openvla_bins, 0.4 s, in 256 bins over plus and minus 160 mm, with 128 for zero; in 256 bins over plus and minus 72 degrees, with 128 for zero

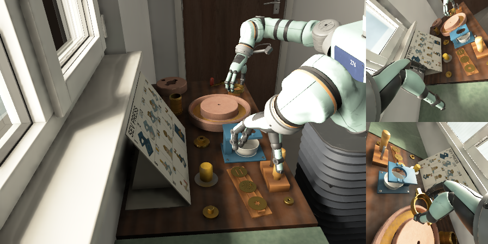R 201 -134 1106, 6 85 52, -70 40 -59, 53, tips 12 8 104, 18 73 105, 3 74 105. L 143 63 567, 5 85 52, 60 39 -70, 81, tips 13 10 103, 18 -89 104, 3 -90 105. Base. Camera 661, -5 -85 -52

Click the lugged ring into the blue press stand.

137 187 82 129 137 133 120 128 128 128 128 128 128 128 128 128 128 128 128 128 128 128 255 128 128 128 128 128 128 128 128 128 128 128 128
